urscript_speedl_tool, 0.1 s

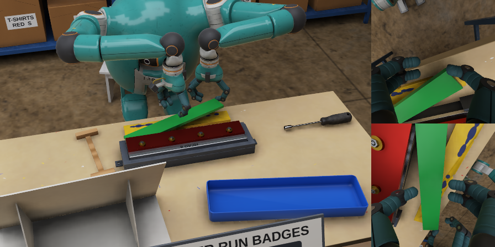R -42 940 1225, 0 100 -1, -62 1 78, 48, tips 0 -34 134, 12 32 133, -12 32 133. L 72 989 1345, 1 100 1, 98 -1 -18, 40, tips 0 29 130, 12 -28 131, -12 -28 131. Base. Camera 1021, 0 63 78, 100 1 0

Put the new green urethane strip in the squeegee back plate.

speedl(in_tool([0.021, -0.027, -0.010, -0.02, -0.04, -0.82]), a=5) # right
rq_move(192) # right
set_thumb([0.000, 0.000, 0.000]) # right
set_index([0.000, -0.017, 0.000]) # right
set_middle([0.000, -0.018, 0.000]) # right
speedl(in_tool([-0.064, 0.084, 0.002, -0.02, -0.07, 0.37]), a=5) # left
rq_move(204) # left
set_thumb([0.000, -0.004, -0.009]) # left
set_index([0.000, 0.000, 0.000]) # left
set_middle([0.000, 0.000, 0.000]) # left
set_base([0.000, 0.000, 0.00])
